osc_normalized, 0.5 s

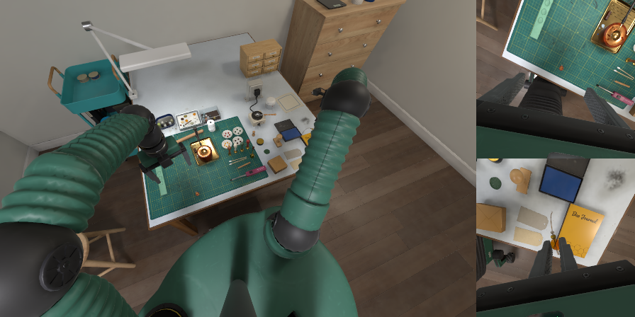R 308 -667 914, 0 0 -100, 29 -96 0, 15. L 450 -20 1015, 0 0 -100, 0 -100 0, 110. Base. Camera 87 -45 1589, 40 -29 -87, -59 -81 0

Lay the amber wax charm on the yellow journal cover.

[-0.002, 0.001, -0.001, 0.000, 0.000, 0.000, 0.80, 0.000, 0.000, 0.000, 0.000, 0.000, 0.000, -1.00, 0.000, 0.000, 0.000]
